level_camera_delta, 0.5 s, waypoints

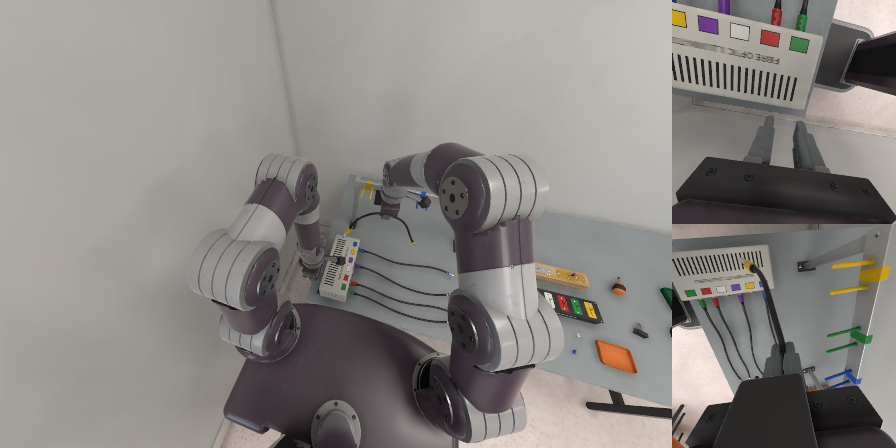R 164 582 447, 6 98 19, 20 -19 96, 7. L -71 770 316, 0 100 0, -27 0 -96, 28. Base. Camera 1689, 0 82 57, 100 0 0

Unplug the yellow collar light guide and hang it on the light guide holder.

R425494543516493495493 L500500501500500500500 B500500500
